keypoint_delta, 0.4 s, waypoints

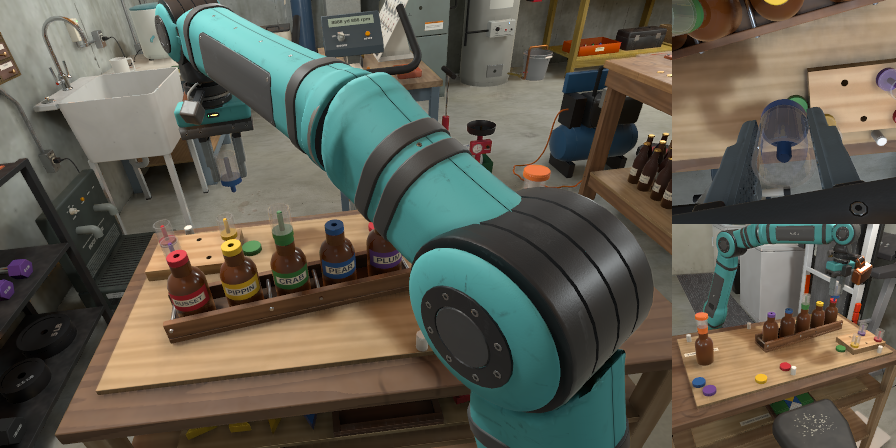R -209 309 639, 0 100 0, -98 0 -19, 34. Camera 553, -5 56 83, 100 8 0

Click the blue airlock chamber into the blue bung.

R651481450490499498510500501
